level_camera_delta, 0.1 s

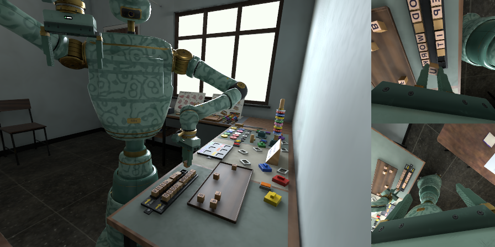R -305 -32 517, 0 100 0, -96 0 -27, 110. L 20 357 724, 0 100 1, -62 0 78, 21. Base. Camera 437, 1 24 97, 100 -4 0

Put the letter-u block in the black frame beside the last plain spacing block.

R500500500 L482510507500469500492 B500500500
